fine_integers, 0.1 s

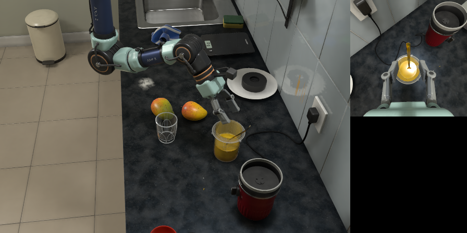R 342 -236 184, 50 -42 -76, -64 -77 0, 51. Camera 70 -1102 1004, 9 73 -68, 99 -12 0
34231,-23591,18430,25806,-9347,9534,5058

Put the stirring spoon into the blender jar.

32883,-22533,21116,25815,-9353,9512,8396
